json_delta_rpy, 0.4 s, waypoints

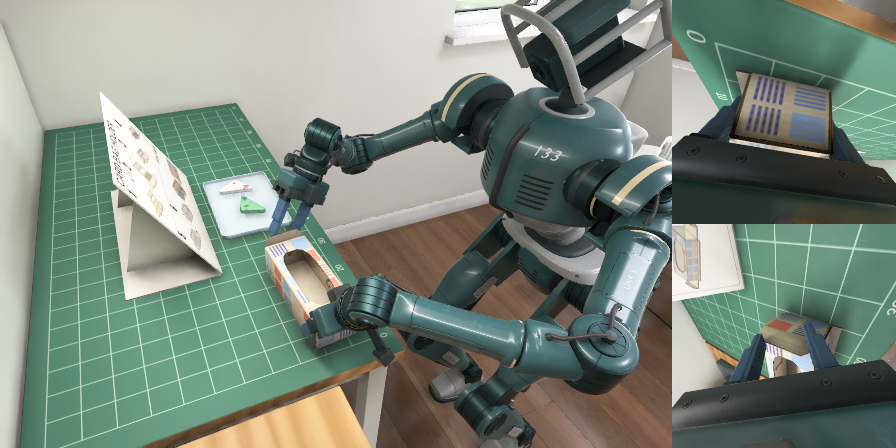R 549 -175 85, 51 19 -84, -81 -20 -54, 49. L 550 48 33, 1 -60 -80, 100 2 0, 90. Base. Camera 818 569 698, -37 -71 -60, -89 45 3

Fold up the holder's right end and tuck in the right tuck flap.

{"right": {"position": {"x": 5.1, "y": -6.6, "z": -12.2}, "rotation": {"roll": -5.7, "pitch": 0.4, "yaw": 13.2}}, "left": {"position": {"x": -0.1, "y": -0.2, "z": -1.0}, "rotation": {"roll": 0.9, "pitch": 0.2, "yaw": -0.2}, "grip": 0.73}, "base": {"forward": 0.0, "left": -0.1, "turn_left": 0.0}}
